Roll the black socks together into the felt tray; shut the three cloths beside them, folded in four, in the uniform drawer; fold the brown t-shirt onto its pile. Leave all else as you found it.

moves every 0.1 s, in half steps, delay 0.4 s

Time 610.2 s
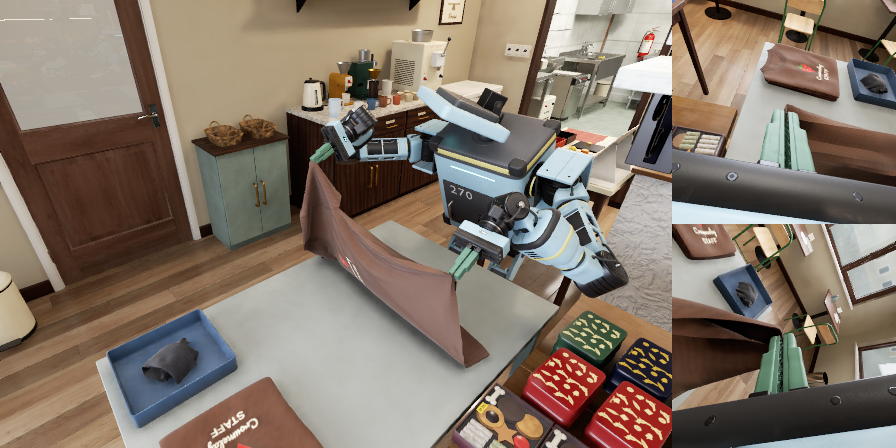C531 R484599508430537439455411497002e513627601 L566629412433547442435500576002e666648434

R500502500e498510496
Re498508496
R498502500
hold
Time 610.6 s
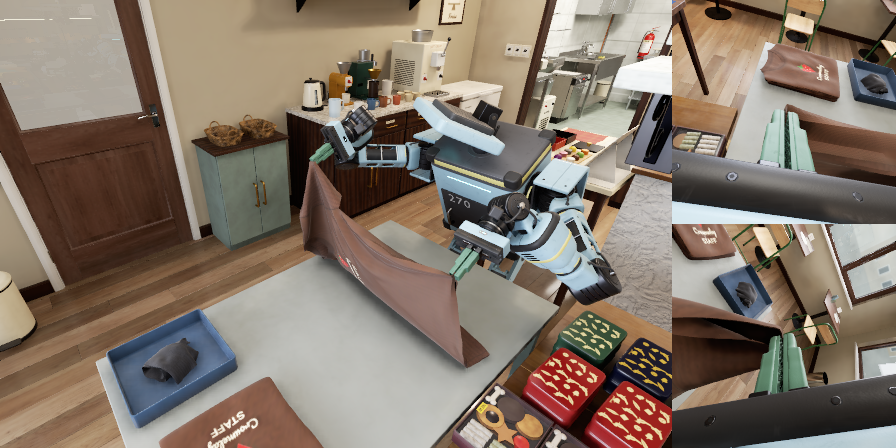C531 R484599508430537439455411497002e512630598 L566629412433547442434500576002e663652433

hold
L500504500
hold
hold
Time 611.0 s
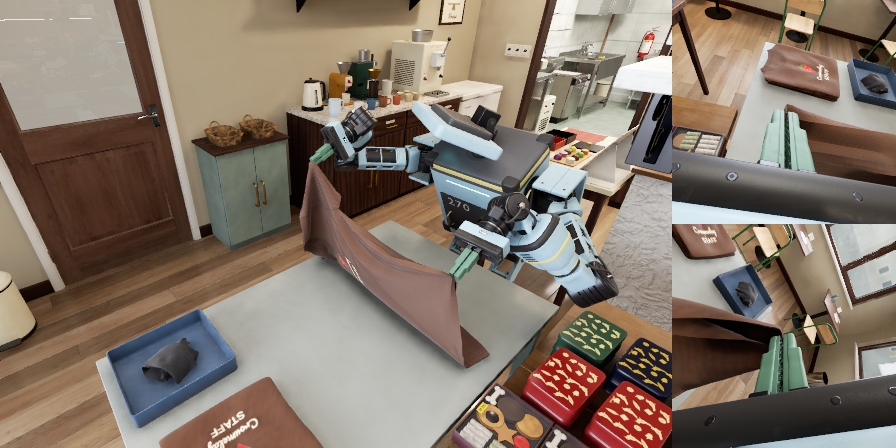C531 R484600508430537439455411497002e512631598 L566629412433547442435500576002e662653432

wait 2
R494508496 L494510496
R487518489 L487518489
R479526484 L481526485
R477530482 L479528482
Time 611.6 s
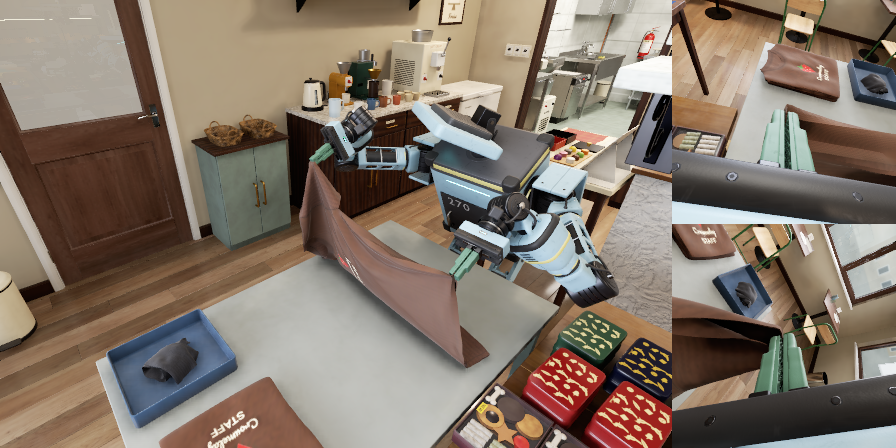C531 R484600508430537439455411497002e512631598 L566630412433547442435500576002e662653432

R475532480 L479532480500502500500
R474536478 L478534478
R472538476502500502500 L476536478
R470536476 L474536478
